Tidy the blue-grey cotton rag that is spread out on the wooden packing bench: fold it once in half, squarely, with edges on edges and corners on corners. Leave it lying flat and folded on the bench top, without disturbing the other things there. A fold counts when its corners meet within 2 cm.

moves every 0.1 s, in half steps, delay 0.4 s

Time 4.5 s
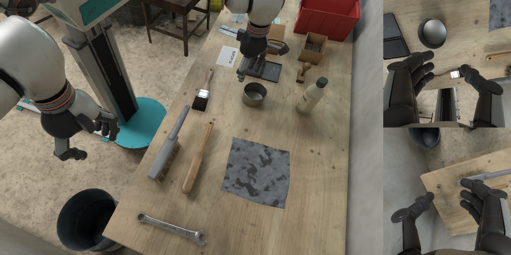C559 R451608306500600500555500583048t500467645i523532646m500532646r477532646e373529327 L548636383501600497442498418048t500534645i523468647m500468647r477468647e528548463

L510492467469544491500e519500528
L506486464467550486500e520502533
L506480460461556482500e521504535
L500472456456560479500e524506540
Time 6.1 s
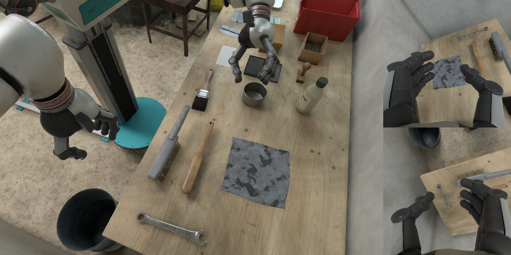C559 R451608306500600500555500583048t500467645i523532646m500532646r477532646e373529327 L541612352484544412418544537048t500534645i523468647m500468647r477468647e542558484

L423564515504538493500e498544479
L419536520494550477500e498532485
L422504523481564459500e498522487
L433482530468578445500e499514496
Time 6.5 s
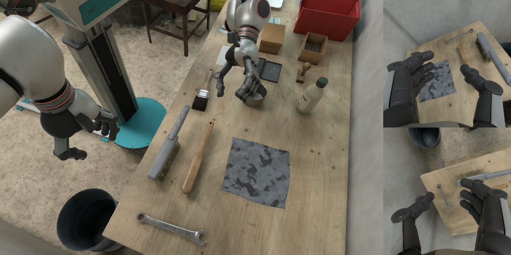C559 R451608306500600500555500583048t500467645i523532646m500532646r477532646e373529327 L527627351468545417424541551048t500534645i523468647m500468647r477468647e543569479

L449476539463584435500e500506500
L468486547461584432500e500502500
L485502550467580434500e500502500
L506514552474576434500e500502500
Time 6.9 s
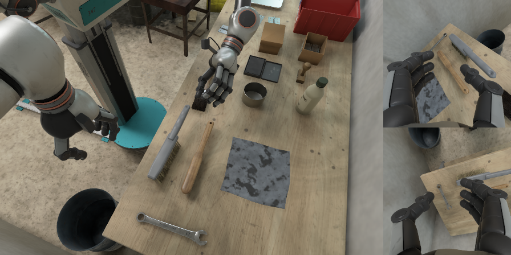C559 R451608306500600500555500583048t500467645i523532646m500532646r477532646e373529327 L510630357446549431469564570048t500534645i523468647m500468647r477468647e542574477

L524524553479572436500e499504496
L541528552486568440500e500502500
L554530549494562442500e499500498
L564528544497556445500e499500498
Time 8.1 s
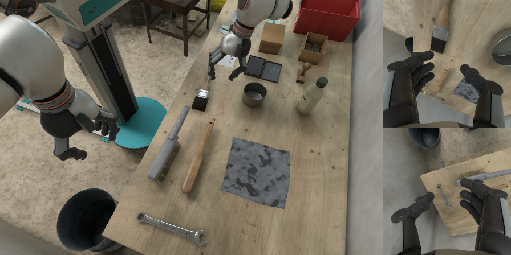C559 R451608306500600500555500583048t500467645i523532646m500532646r477532646e373529327 L533642389478597488597521487048t500534645i523468647m500468647r477468647e543576478

L533494516508510488500e499496496
L522498511505506491500e500498500
L511498505504504495500e499502496
L504498501e499498498
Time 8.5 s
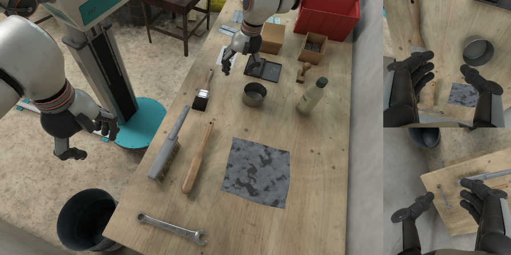C559 R451608306500600500555500583048t500467645i523532646m500532646r477532646e373529327 L545643394494600498597505475048t500534645i523468647m500468647r477468647e543577478

L501500498501500498500e499500502
hold
L500500500
hold
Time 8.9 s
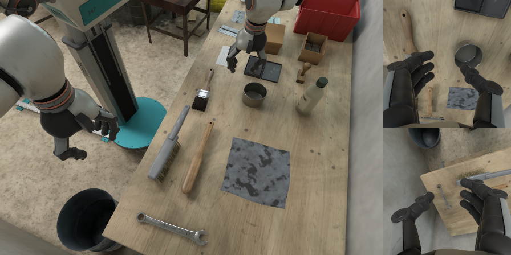C559 R451608306500600500555500583048t500467645i523532646m500532646r477532646e373529327 L549642396498600501596502472048t500534645i523468647m500468647r477468647e543576478

R497498495
R491494487499502498500
R484490477500504494500
R475484464500506492500
R466482453499508489500
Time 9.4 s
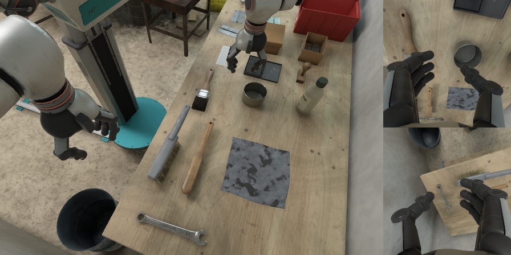C559 R451608305500600500555500583048t500467645i523532646m500532646r477532646e373529327 L549642396499600501596501472048t500534645i523468647m500468647r477468647e543577478

R458482446500510485500
R449484439501510484500
R442488435501510482500
R436496433503512482500
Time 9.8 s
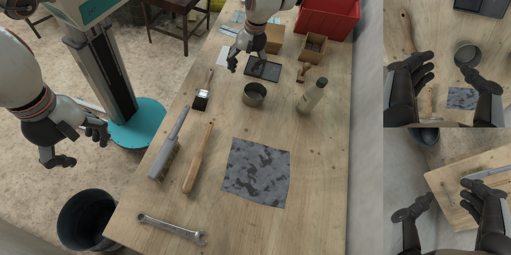C559 R446605298506600500559497581048t500467645i523532646m500532646r477532646e365532326 L549642396499600501596501472048t500534645i523468647m500468647r477468647e543577478

R434506435504510480500
R437520438505508476500
R444534444507506477500
R454550449509504476500
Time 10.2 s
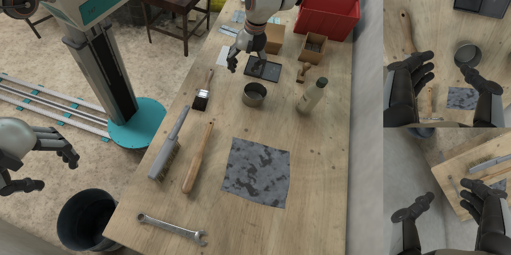C559 R434602284520598501564486576048t500467645i523532646m500532646r477532646e350542325 L548642396499600500596501472048t500534645i523468647m500468647r477468647e543577478

R473564457511500476500
R497574468511496476500e496612484
R525584478511492476500e514622479
R558590488509484476500e542618477
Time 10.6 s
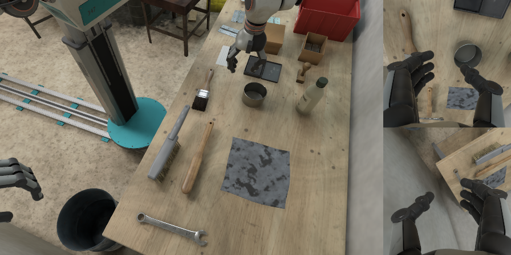C559 R422609271538592505563470571048t500467645i523532646m500532646r477532646e338563324 L548642396499600500596501472048t500534645i523468647m500468647r477468647e543577478

R588596499504478478500e566608475
R622594511498472479500e586596475
R651594524491466483500e609586478
R679588536482462484500e630568478
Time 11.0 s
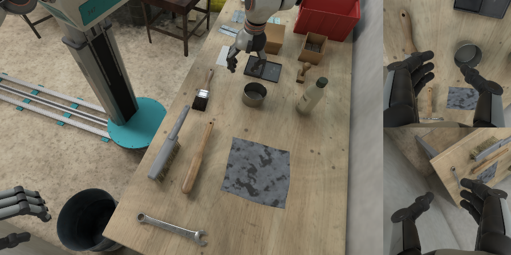C559 R426627266554582517551452572048t500467645i523532646m500532646r477532646e342588320 L548642396499600501596501472048t500534645i523468647m500468647r477468647e543577478

R699574552471456485500e640548485
R707554563462452489500e648524491
R706532573455450491500e652502499
R698512577448448491500e648484508
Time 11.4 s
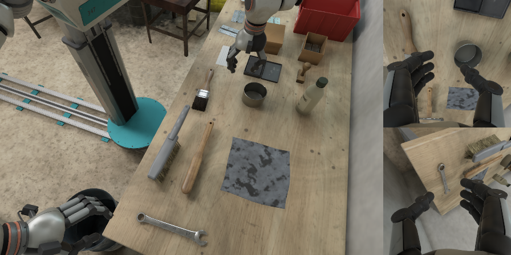C559 R459647272559575528523451584048t500466645i523532646m500532646r477532646e366607315 L548642396499600501596501472048t500534645i523468647m500468647r477468647e543577478

R688494578443446489500e641468516
R672482573436446490500e629454523
R653476568434448491500e619446529
R632474562433452493500e603446532
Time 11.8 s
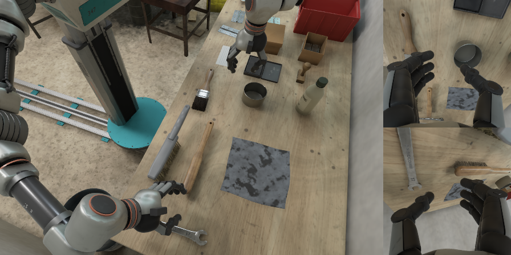C559 R503655287555579526484480597048t500466645i523532646m500532646r477532646e400609315 L549642396499600501596502472048t500534645i523468647m500468647r477468647e543577478

R612474552433454493500e586452534
R594478542438458492500e568458532
R577480535446462492500e552464530
R562482529452466494500e540468526
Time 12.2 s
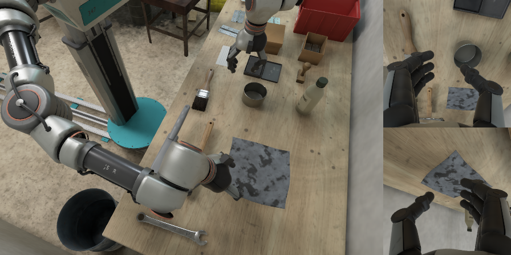C559 R537651302553584508447526581048t500466645i523532646m500532646r477532646e427598322 L549642396499600501596502472048t500534645i523468647m500468647r477468647e543577478

R550486523457472496500e535474523
R538488520468478497500e526480518
R527488514476484497500e515484513
R515492506486490498500
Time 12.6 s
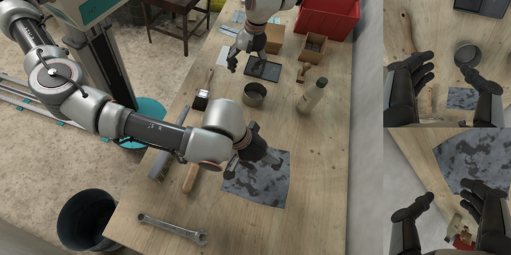C559 R556645310558581490430556543048t500466645i523532646m500532646r477532646e440590329 L549642396499600501596501472048t500534645i523468647m500468647r477468647e543577478

R507496504494496498500
hold
hold
R498508499
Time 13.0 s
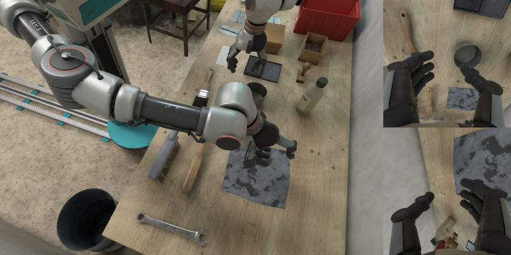C559 R562643313562577482426564522048t500466645i523532646m500532646r477532646e444586332 L549642396499600501596501472048t500534645i523468647m500468647r477468647e543576478

R496538501
R494572500
R494582500
R494574500
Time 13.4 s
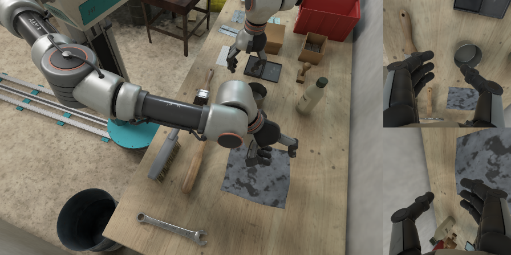C559 R562643314562576482427564522048t500466645i523532646m500532646r477532646e444587332 L549642396499600501596501472048t500534645i523468647m500468647r477468647e543577478

R495560503
R498548501
R498538501
R499530502
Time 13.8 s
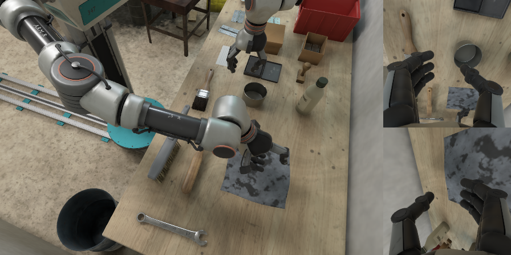C559 R561659314562576482427564522048t500466645i523532646m500532646r477532646e444595333 L549642396499600501596501472048t500534645i523468647m500468647r477468647e543577478

R501522498
R500514500
R500508506
R500506515499500502500
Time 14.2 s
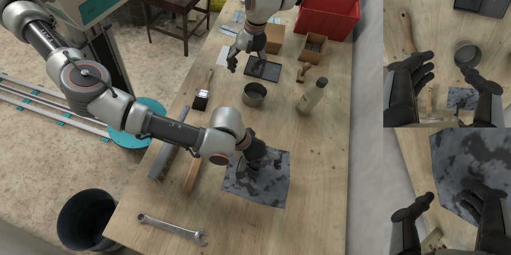C559 R560668314562576482427564522048t500466645i523532646m500532646r477532646e445601335 L549642396499600501596501472048t500534645i523468647m500468647r477468647e543577478

R498504527501500504500
R498504541502500507500i500502501m500502501r500502501
R495504553504500509500
R490506562504500514500
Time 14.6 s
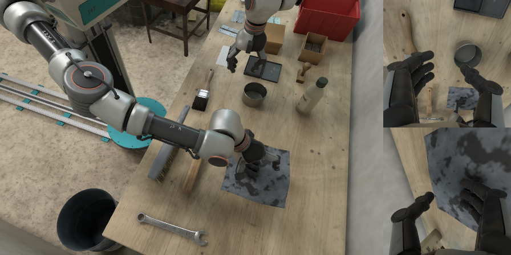C559 R560670315562577482427564522047t500466645i523531646m500531646r477531646e446601336 L548642396499600501596501472048t500534645i523468647m500468647r477468647e543577478

R487506565506500516500i500503501m500503501r500503501
R486506563505500518500
R479508558506500521500
R470510558509500526500i500503500m500504500r500504500
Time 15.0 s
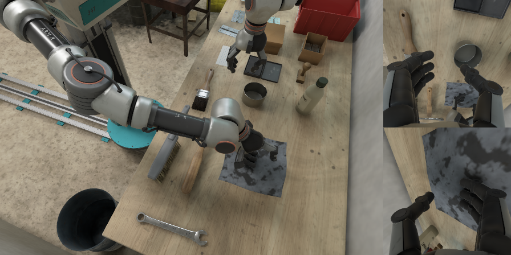C559 R559670326556581483422559523047t500466645i523530646m500530646r477530646e447598336 L548642396499600501596501472048t500534645i523468647m500468647r477468647e543577478

R467512557510500530500i500504500
R466512553510500530500
R471510542507500525500r500505501
R479508529505500518500i500505501
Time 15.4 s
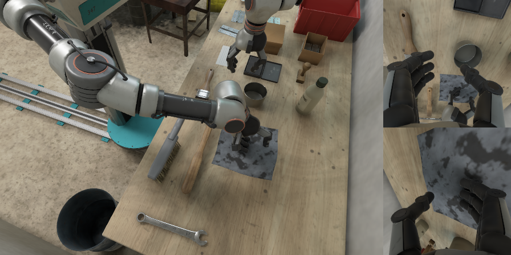C559 R554671338544589487415546525047t500466645i523530647m500531647r477531647e450594338 L548642396499600501596501472048t500534645i523468647m500468647r477468647e543577478

R489494516503500511500m500504501 L500504494
R495476503 L498510485
R498462487504500507500i500501500m500500501r500501500 L497520474
R493460475506500514500i500498500m500498500r500498500 L496528463
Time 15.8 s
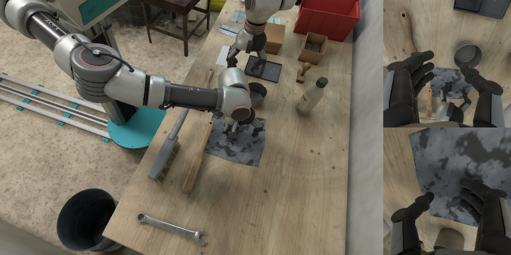C559 R548672347527596492408529527048t500466645i523532646m500532646r477531646e453593341 L548642396499600501596501472048t500534645i523468647m500468647r477468647e543577478

R489470468505500518500 L496534455
R482484461505500518500i500497499m500498499 L494540448
R473492457505500518500 L494546442
R467496451505500518500i500499500 L493548438
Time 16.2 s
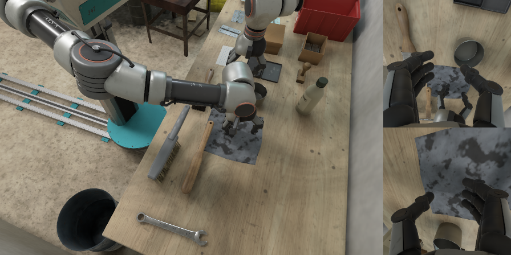C559 R546665345520598494406521528050t500466645i523535647m500534647r477534647e454590341 L548646391498600501596502472048t500534645i523468647m500468647r477468647e541579472

R458496446505500518500 L493548438498500499500
R453498447505500518500 L494546442
R470500466 L496528463
R490500491
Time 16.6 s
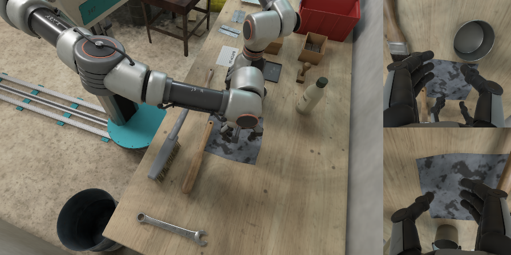C559 R541663336507600498404507528048t500466645i523532646m500532646r477533647e455590343 L547656378498600501596502472048t500534645i523468647m500468647r477468647e533586459

R499498502499500502500
L501500502
hold
hold
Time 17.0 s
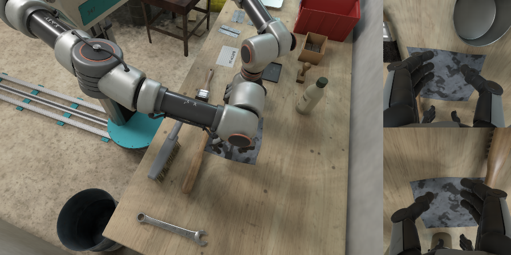C559 R534662328499600501404499528048t500466645i523532647m500532646r477533647e454590341 L546662370498600501596502472048t500534645i523468647m500468647r477468647e525591449

hold
hold
R500500500 L500500500
hold
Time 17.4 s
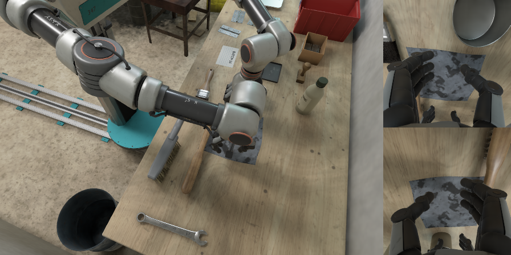C559 R534662329498600501404498528048t500466645i523532647m500532646r477533647e454590342 L546662370498600500596502472048t500534645i523468647m500468647r477468647e525591449

hold
R496520499 L498520499500502500500
R494538498500502500500 L496538499
R494542498 L496540499
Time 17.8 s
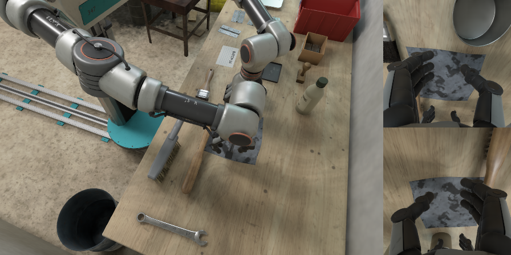C559 R534662329498600501404498528048t500466645i523532647m500532646r477533647e454590342 L546662370498600500596502472048t500534645i523468647m500468647r477468647e525591449

R496536499 L498534499
R498528501 L498528499
R498522501 L498520499
R500516500 L500516500
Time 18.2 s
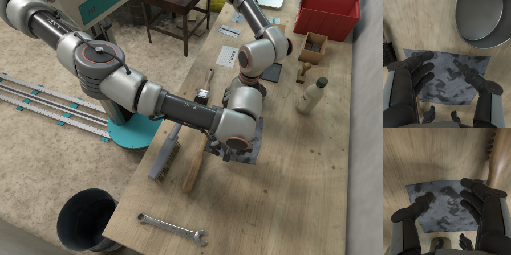C559 R533668328498600501404498529048t500466645i523532647m500532646r477533647e454594342 L545668370498600500596502471048t500534645i523468647m500468647r477468647e523595448

R500512500 L500514500
R500508500 L500508500
Rr500499499
hold
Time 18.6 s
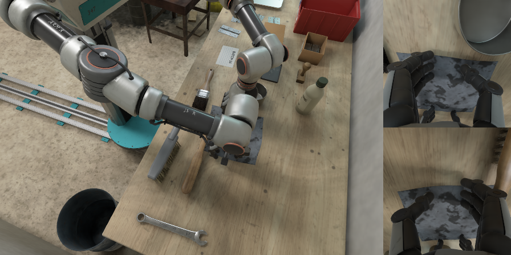C559 R532674328498600501404498529048t500466645i523532647m500532646r477533647e454597343 L545673370498600500596502471048t500534645i523468647m500468647r477468647e522598447

hold
hold
Rt500504500i500495499m500495500r500495500 Lt500495500i500505500m500505500r500505500
hold
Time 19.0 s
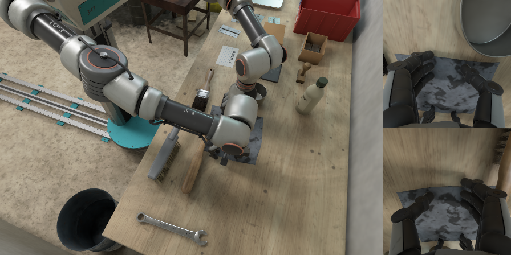C559 R533674328499600500404499529048t500467645i523532647m500532646r477532646e454597343 L545674370499600500596501471048t500534645i523468647m500468647r477468647e522598447

Ri500495500 Li500505500m500505500r500505500
Rt500505500i500496500m500495500r500496500 Lt500495500i500505500m500505500r500505500
Ri500496500r500496500 Lt500495500i500505500m500505500r500505500
Rt500504500i500496500m500496500r500496500 Lt500495500i500505500m500505500r500505500
Rt500504500i500496500m500496500r500496500 Lt500495500i500505500m500505500r500505500
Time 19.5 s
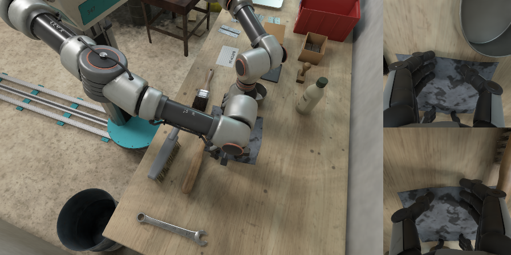C559 R533674328499600500404499529043t500468645i523528646m500529646r477528646e454597343 L545674370499600500596501471042t500532645i523472647m500472647r477472647e522598447

Rt500504500i500496500m500496500r500496500 Lt500495500i500505500m500505500r500505500
Rt500504500i500496500m500496500r500496500 Lt500495500i500505500m500505500r500505500
Rt500504500i500496500m500496500r500496500 Lt500495500i500505500m500505500r500505500
Rt500504500i500496500m500496500r500496500 Lt500495500i500505500m500505500r500505500
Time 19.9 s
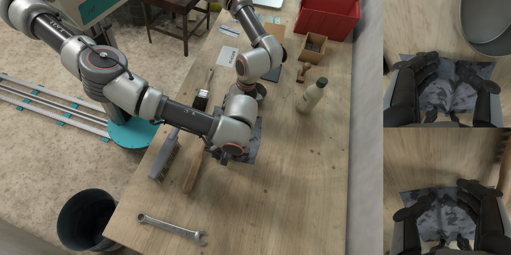C559 R533674328499600500404499529036t500471645i523524646m500524646r477524646e454597343 L545674370499600500596501471033t500528645i523477647m500477646r477477647e522598447

Rt500504500i500496500m500496500r500496500 Lt500495500i500505500m500505500r500505500
Rt500504500i500496500m500496500r500496500 Lt500495500i500505500m500505500r500505500
Rt500504500i500496500m500496500r500496500 Lt500495500i500505500m500505500r500505500
Ri500496500m500496500r500496500 Lt500496500i500505500m500505500r500505500
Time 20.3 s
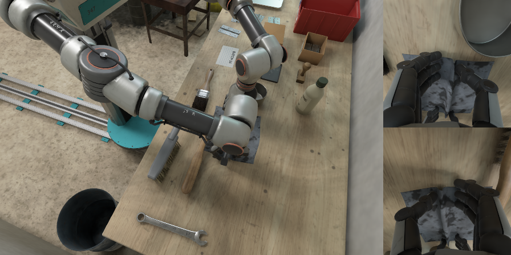C559 R533674328499600500404499529028t500474645i523520646m500520646r477519646e454597343 L545674370499600500596501471023t500523645i523483647m500483647r477483647e522598447

Rt500504500i500496500m500496500r500496500 Lt500496500i500505500m500505500r500505500
Ri500496500m500496500r500496500 Lt500496500i500505500m500505500r500505500
Rt500503500i500496500m500496500r500496500 Lt500496500i500505500m500505500r500505500
Rt500503500i500496500m500496500r500496500 Lt500496500i500505500m500505500r500505500
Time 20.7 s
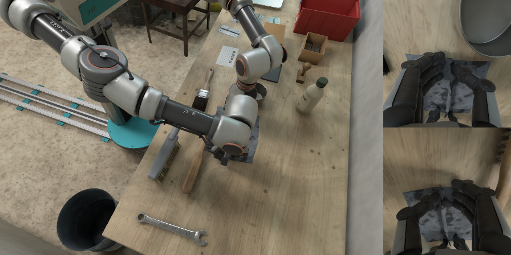C559 R533674328499600500404499529020t500478644i523515646m500516646r477515646e454597343 L545674370499600500596501471012t500518645i523489647m500488647r477488647e522598447

Ri500496500m500496500r500496500 Lt500496500i500505500m500505500r500506500
Rt500503501i500496500m500496500r500496500 Lt500496500i500505500m500505500r500506500
Rt500503501i500495500m500496500r500496500 Lt500495500m500505500
Ri500495500m500496500r500496500 Lt500498499i500501499m500502499r500502499
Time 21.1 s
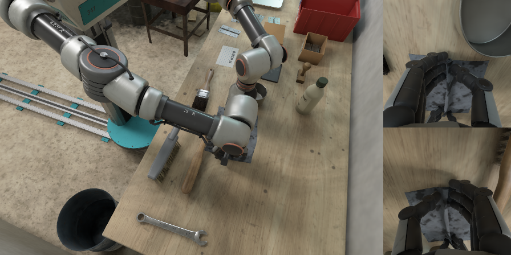C559 R533674328499600500404499529013t500481644i523511646m500511646r477510646e454597343 L545674370499600500596501471003t500515645i523494647m500494647r477494647e522598447

Rt500504500i500495500m500496500r500496500 Lt500494498i500503499m500505498r500503499
Rt500505500i500495500m500496500r500495500
Rm500495500 Lr500502499
Rt500505500m500495500 Lt500494498
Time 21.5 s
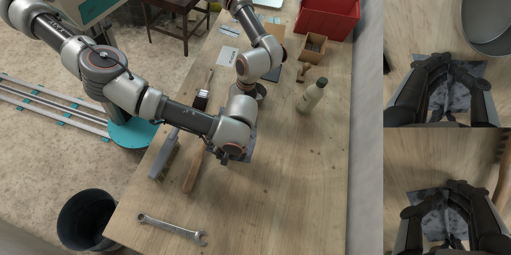C559 R533674329499600500404499529006t500484645i523506647m500507646r477506646e454597343 L545673370499600500596501471000t500514646i523499647m500496648r477499647e522598447

Rt500503499m500497499
Rt500505498i500497499m500496498r500497499
Rt500506498
Rt500505498
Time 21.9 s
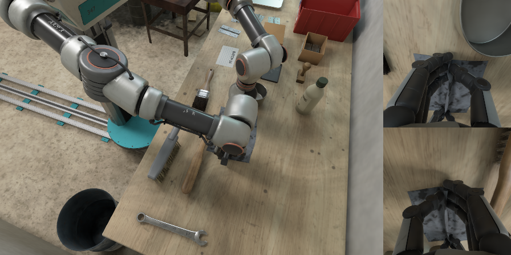C559 R533674329499600500404499529001t500486645i523501647m500505647r477502647e454597343 L545673370499600500596501471000t500513645i523501646m500496647r477501646e522598447

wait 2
R501496498 L501496498
R500484500 L501484498
R500474500499500498500 L501472498501500498500
R500466500 L500466500499500496500
R498460501498500493500 L498460501497500495500
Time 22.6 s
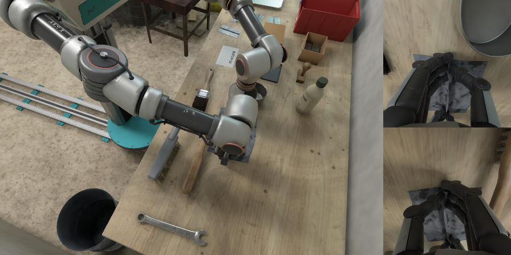C559 R533674329499600501404498529000t500488645i523498646m500505647r477500646e454597343 L545673370499600500596501471000t500513645i523502646m500495647r477501646e522598447

R498462501498500491500 L498462501498500493500
R500476500 L500476500
R500494500
hold
